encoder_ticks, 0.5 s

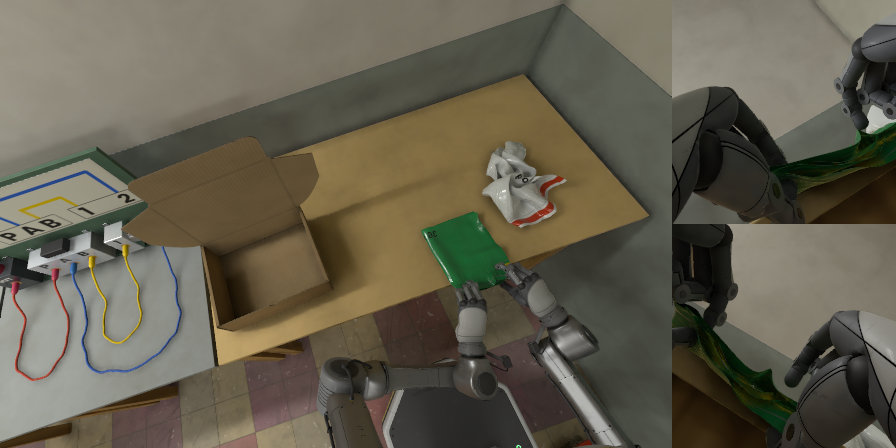R joints -28 3 -9 106 -39 26 39, 458 -202 820, 84 27 -46, 44 14 89, 23, tips 15 23 122, 17 78 124, 7 47 80, -11 44 72. L joints 39 16 -107 93 -66 -92 114, 451 -103 834, 84 -28 -47, -44 14 -88, 0, tips 18 -40 122, 20 -56 124, 7 -48 68, -11 -46 60. Torso joints 739. Base. Camera 343 195 1693, 43 -2 -90, -30 -94 -12
1730,2079,1945,3254,1608,2343,2487,23,15,23,122,17,78,124,7,47,80,-11,44,72,2497,2231,835,3103,1298,997,3346,0,18,-40,122,20,-56,124,7,-48,68,-11,-46,60,739,0,0,2048

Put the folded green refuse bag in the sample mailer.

1747,2095,1933,3280,1599,2299,2511,23,15,23,122,17,78,124,7,47,80,-11,44,72,2497,2231,835,3103,1298,997,3346,0,22,-73,105,26,-26,101,7,-49,68,-11,-46,60,739,0,0,2048
